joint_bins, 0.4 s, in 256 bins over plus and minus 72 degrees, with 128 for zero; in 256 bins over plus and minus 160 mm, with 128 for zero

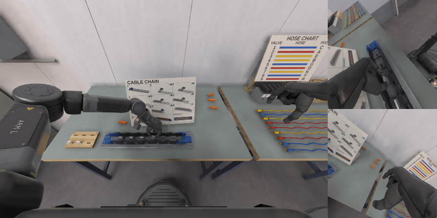R joints 144 100 -113 129 -96 87 -150, 328 -404 336, 0 0 -100, 100 0 0, 50, tips 15 3 124, 15 91 125, 7 44 74, -10 40 66, -22 39 59. L joints 87 29 -116 94 109 -43 -35, 384 58 44, -14 18 -97, 1 98 18, 7, tips 15 -30 124, 16 -60 125, 6 -45 63, -10 -43 56, -22 -42 51. Torso joints 396. Base. Head 0 48. Camera 70 -3 626, 67 0 -74, 0 -100 0

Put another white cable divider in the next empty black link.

128 128 128 128 128 128 128 132 128 128 128 128 128 128 128 128 128 128 128 128 128 128 128 125 141 125 141 116 151 126 0 128 128 128 128 128 128 128 128 128 128 128 128 128 128 128 128 128 128 128 128 128
